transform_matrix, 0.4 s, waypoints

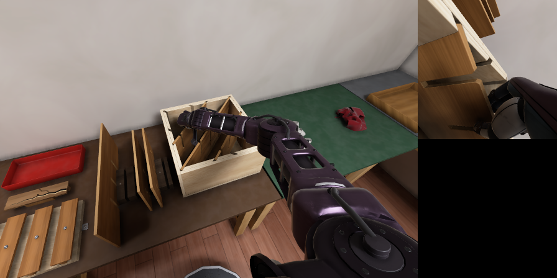R 677 -182 176, 40 -35 -85, 74 67 7, 12, tips 13 25 104, 21 50 107, 5 49 106, -8 34 50, -18 32 46. Base. Head -24 49. Camera 122 -33 744, 60 -27 -76, -41 -91 0
matrix: -0.538 0.741 0.402 0.677 0.657 0.667 -0.352 -0.182 -0.529 0.075 -0.845 0.176; gripper: 0.012; thumb: 0.013 0.025 0.104; index: 0.021 0.050 0.107; middle: 0.005 0.049 0.106; ring: -0.008 0.034 0.050; little: -0.018 0.032 0.046
base: 0.000 0.000 0.000
head: -0.419 0.856

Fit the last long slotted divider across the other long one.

matrix: -0.545 0.742 0.391 0.670 0.659 0.667 -0.347 -0.173 -0.519 0.068 -0.852 0.238; gripper: 0.028; thumb: 0.012 0.019 0.104; index: 0.020 0.060 0.106; middle: 0.005 0.060 0.105; ring: -0.008 0.033 0.056; little: -0.018 0.033 0.050
head: -0.417 0.855
